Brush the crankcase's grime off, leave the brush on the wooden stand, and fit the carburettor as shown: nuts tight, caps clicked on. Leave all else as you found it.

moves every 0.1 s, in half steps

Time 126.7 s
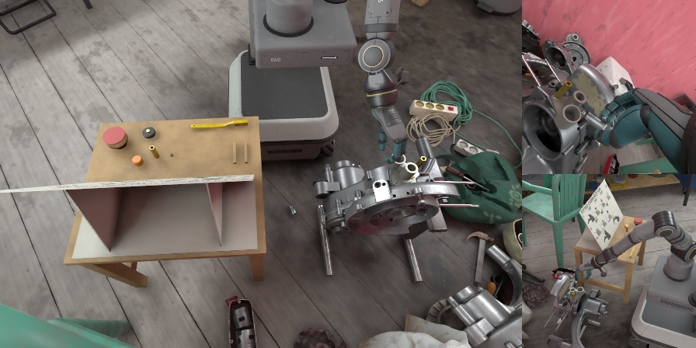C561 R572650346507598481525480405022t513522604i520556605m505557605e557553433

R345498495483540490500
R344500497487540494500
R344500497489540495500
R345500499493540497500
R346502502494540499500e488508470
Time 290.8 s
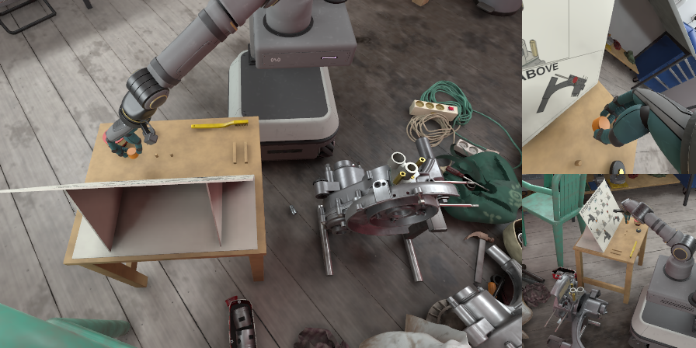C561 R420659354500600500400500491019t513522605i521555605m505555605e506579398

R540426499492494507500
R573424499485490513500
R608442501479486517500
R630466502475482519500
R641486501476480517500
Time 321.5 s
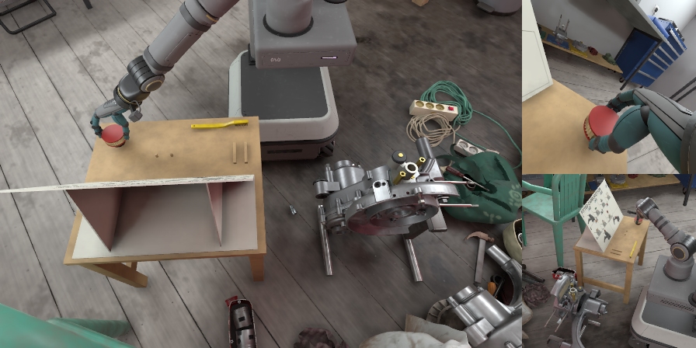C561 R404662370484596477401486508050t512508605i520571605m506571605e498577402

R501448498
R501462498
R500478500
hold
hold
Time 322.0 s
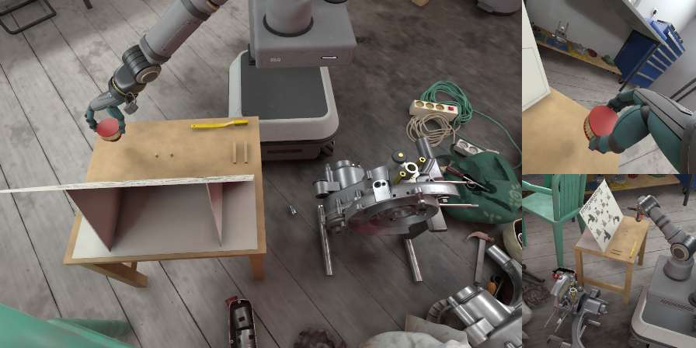C561 R404656370484596477401486507050t512508605i520571605m506571605e499573404

R500498500
hold
R503494499
R507472499
R520448496501498503500
R555440491500492504500
R593448487501484507500
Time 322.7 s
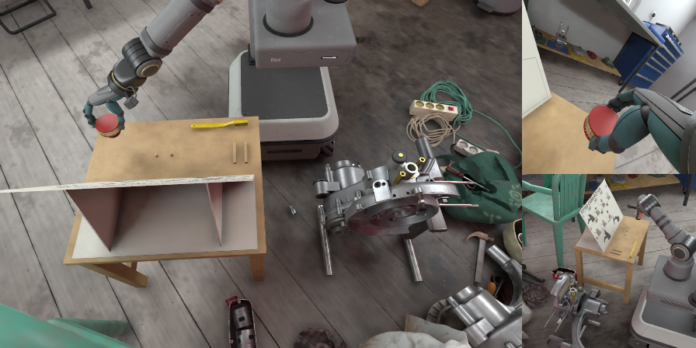C561 R407650369484596477401485506050t512508605i520571605m506571605e503568405

R626464482502478510500
R642478481502476510500
R649488480502476510500
R652492479501476507500
R652494479501474507500
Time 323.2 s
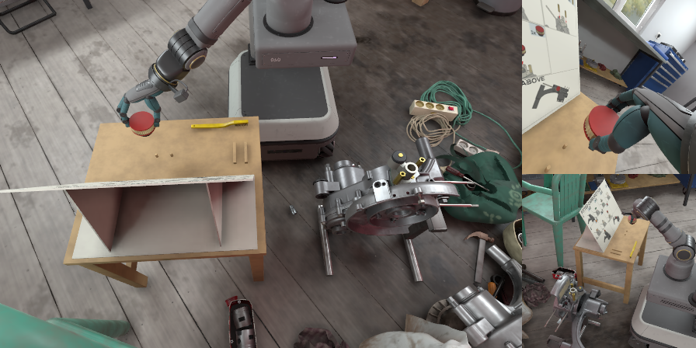C561 R430645366481595476403479493050t512508605i520571605m506571605e525561407

R652494479500474504500
R652494479501474503500
R652494479500474500500
R650494478501474498500t506547482m499475493
R650494478501472498500
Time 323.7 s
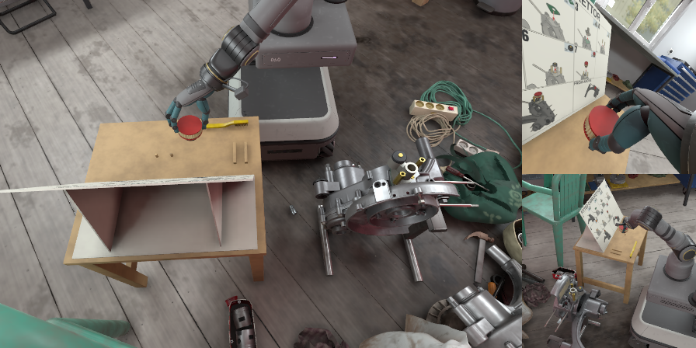C561 R463644361484595472406476474050t513508605i520571605m506571605e547558416

R650494478501472498500
R650494478500472496500
R650492478500472496500
R650492478500472496500
R650494478500472496500
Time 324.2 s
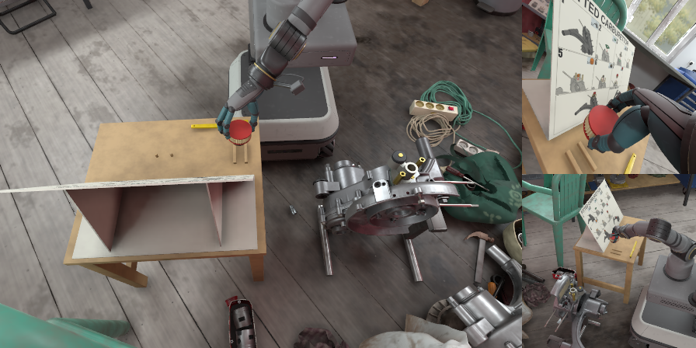C561 R490643357490595470412478459050t514508605i520571605m505571605e562558430

R650494478501472494500
R650492478501472494500
R650492478501474494500
R650492478501472494500t503547482
R648492477501472494500e522510551
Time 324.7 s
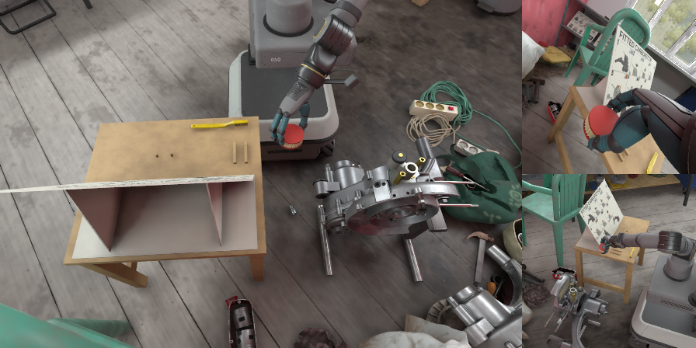C561 R522641352500595469421481442050t514508605i520571605m505571605e571561444

R648494477501472494500e517508544
R648494477501472494500e514510536
R650494478503472495500e513512528
R650492478504472495500e513512519
R651492477504472495500e511512510
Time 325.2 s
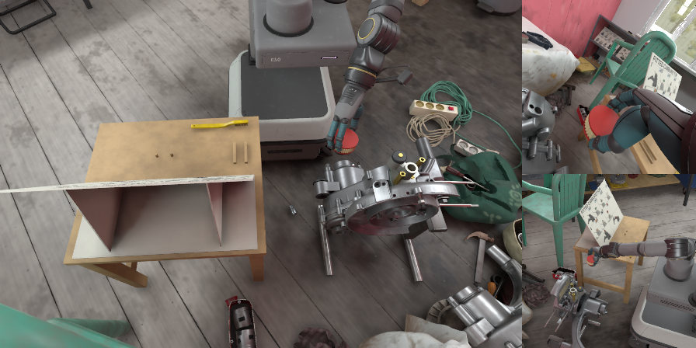C561 R552640348509595471433484428050t513508605i520571605m505571605e575564451

R649492476506472496500
R649492476506472496500
R646494477508472497500
R636508474505476498500
R620528475505480498500
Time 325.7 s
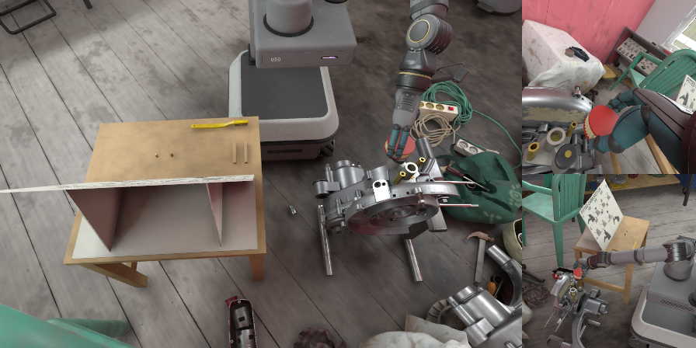C561 R581639344514596477447488416050t513508605i520571605m505571605e577567449

R585548479
R549558486
R522546491501496498500
hold
hold
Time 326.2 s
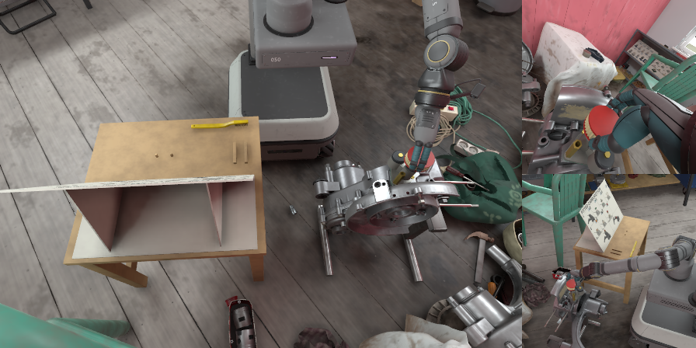C561 R592648341516597480451490413050t513508605i520571605m505571605e580574445

hold
hold
R497500501t503547482m499475494
hold
hold
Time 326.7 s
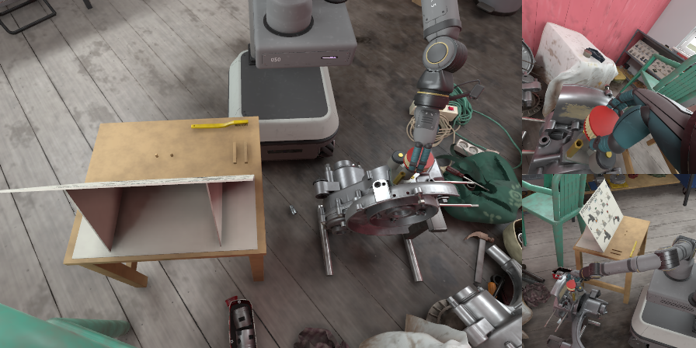C561 R592648341517597480452490413050t512508605i520571605m505571605e580574445

R500504500501500503500
R498508499
R498510499500500504500
R498508499
R500508500
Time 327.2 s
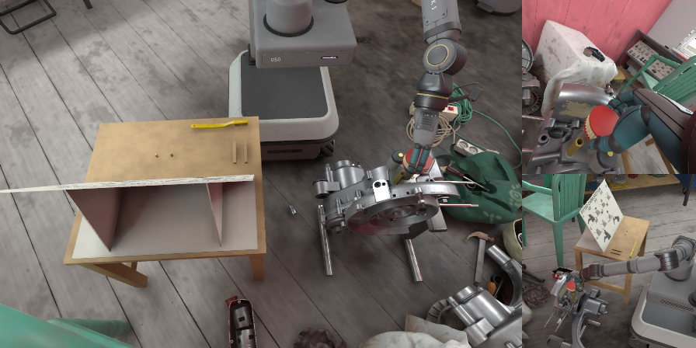C561 R592650341515597480452489413050t512508605i520571605m505571606e581576445

R500506500
hold
R498502499
hold
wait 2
R500506500
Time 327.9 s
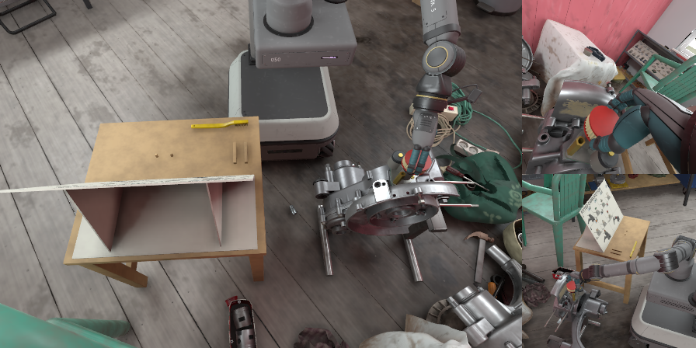C561 R592651341514597480452489413050t512508605i520571605m505571606e581577444

R500512500502500501500
R500520500
R497522501
R497526501
R497530501
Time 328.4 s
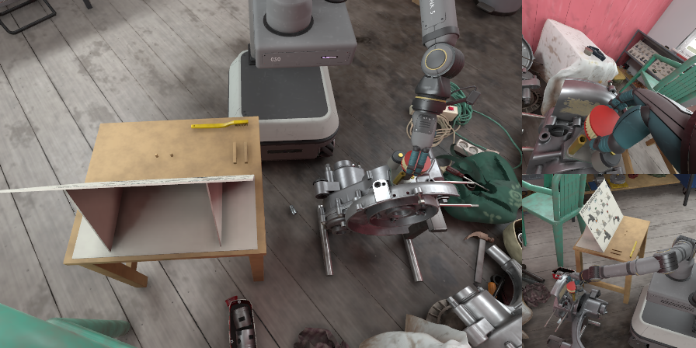C561 R592652341514597480452489413050t512508605i520571605m505571606e581578444

Rt505547482m500475492
hold
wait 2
R500516500t504541487i498480497m499479494
R500508500t503534491i499484498m499482496
R500500500t502527495i499487499m500486498
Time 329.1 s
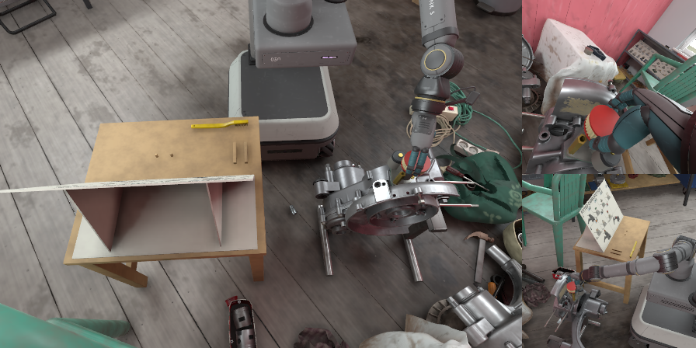C561 R592652341514597480452489413051t513508604i520571605m505571605e581578444

R500492500t501523496i499489499m500488498
R500492500t501520498i499491500m500489499
Rt501518498i499492500m500490499
Rt501517499
Rt501516499i499493500m500491499
Rt501515499
hold
Rt501511499i500495500m500493499
Rt500504500i500498500m500498500
Rt500499500i500501500m500501500
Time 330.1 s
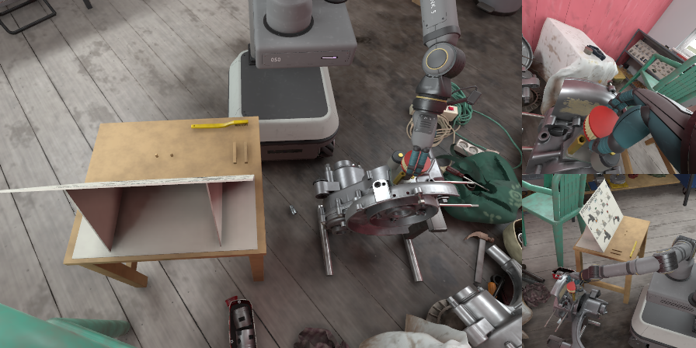C561 R592652341514597481452489413053t512507605i520572605m505572606e581577444

Rt500499500m500501500
Rt500498500i500502500m500502500
Rt500498500i500502500m500502500
Rt500494500i500506500m500506500
Ri500505500
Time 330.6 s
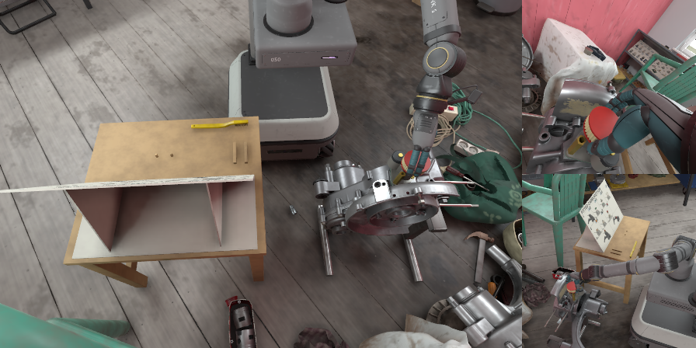C561 R592651341514597481452489413063t512502605i520577606m505577606e581577444

hold
hold
R497496501
R497478501
R495456502
R480438508498500499500
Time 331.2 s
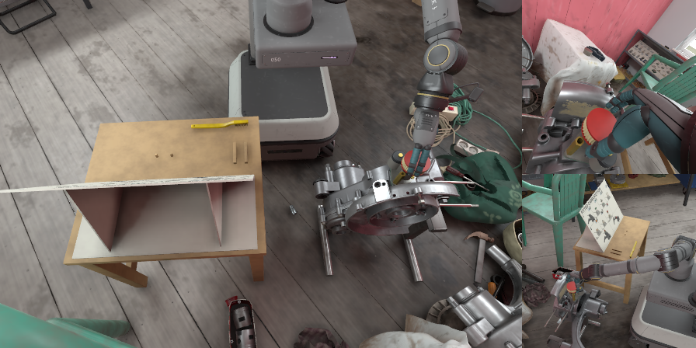C561 R592649341514597480452489413068t512499605i520579605m505580606e581575445

R463430518496500500500
R440434529491502500500
R422444538488502501500
R410454546488502501500
R410460546488502501500
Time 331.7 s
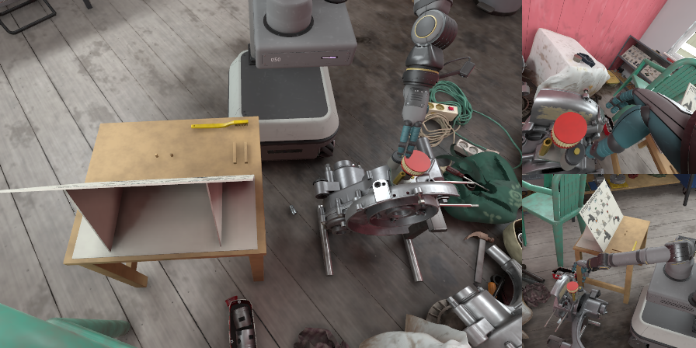C561 R581637346514596475452484414068t512499605i520579605m505580606e576565453

R421468540491502500500
R438474533491500500500
R459484520
R477492511
hold
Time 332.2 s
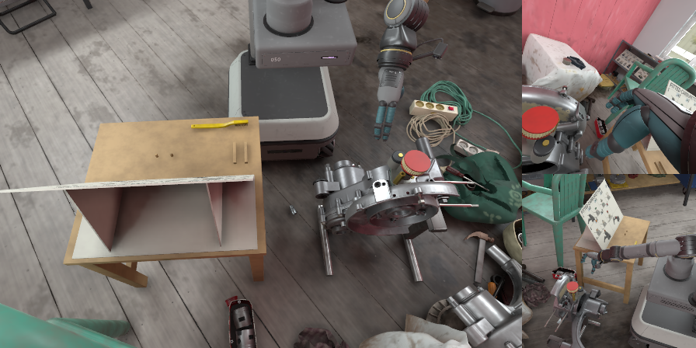C561 R570632352514594470452480415068t512499605i520579605m505580606e572559460

hold
hold
hold
hold
hold
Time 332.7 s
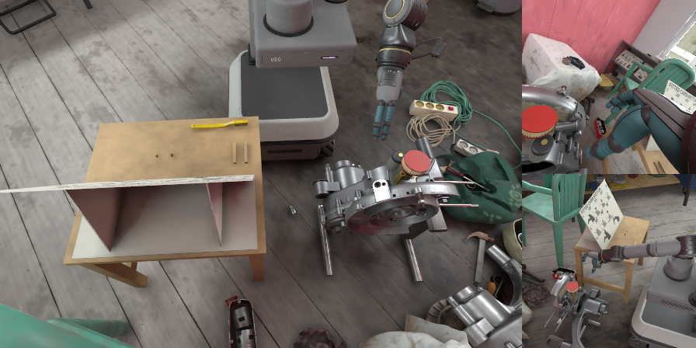C561 R569632352514594469452479415068t512499605i520579605m505580606e571559460

hold
hold
hold
hold
hold
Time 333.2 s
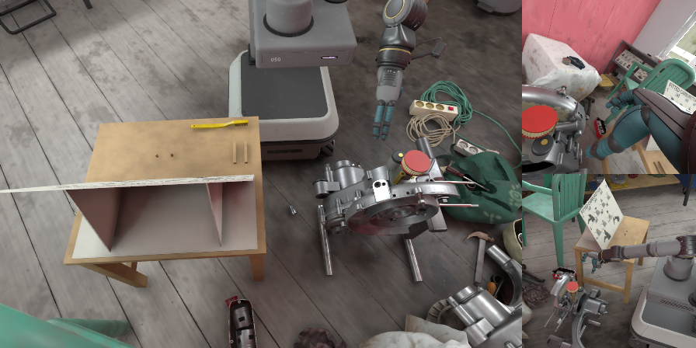C561 R569632352514594469452479415068t512499605i520579605m505580606e571559460

done
